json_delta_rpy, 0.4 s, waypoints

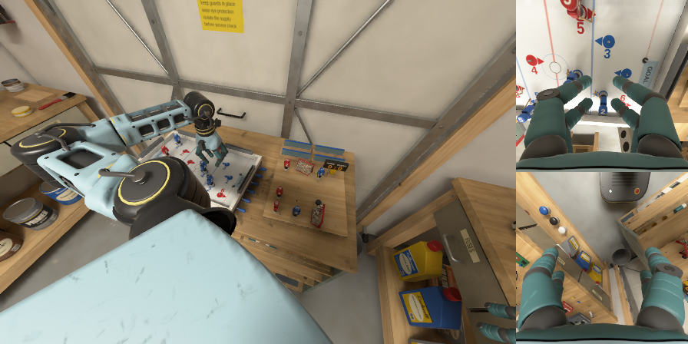R 358 -201 290, 0 0 -100, 0 100 0, 112, tips 19 -66 131, 19 66 131, -19 66 131, -19 -66 131. L 238 538 125, 1 3 -100, 57 -82 -2, 27, tips 18 22 131, 19 -21 131, -19 -22 131, -19 21 131. Base. Head 53 50. Camera 97 63 602, 38 52 -77, 80 -60 0

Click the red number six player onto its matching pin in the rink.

{"right": {"position": {"x": 0.2, "y": 0.0, "z": -0.1}, "rotation": {"roll": 0.1, "pitch": -0.1, "yaw": 0.0}}, "left": {"position": {"x": 44.7, "y": -159.1, "z": -9.2}, "rotation": {"roll": -7.4, "pitch": 8.7, "yaw": 1.0}, "thumb": {"thumb_x": 0.0, "thumb_y": 0.3, "thumb_z": -0.7}, "index": {"index_x": 0.0, "index_y": 0.1, "index_z": 0.1}, "middle": {"middle_x": 0.0, "middle_y": -0.1, "middle_z": -0.9}, "ring": {"ring_x": 0.0, "ring_y": -0.1, "ring_z": -0.9}}, "base": {"forward": 0.0, "left": 0.1, "turn_left": 0.0}, "head": {"pan": -0.2, "tilt": 0.0}}
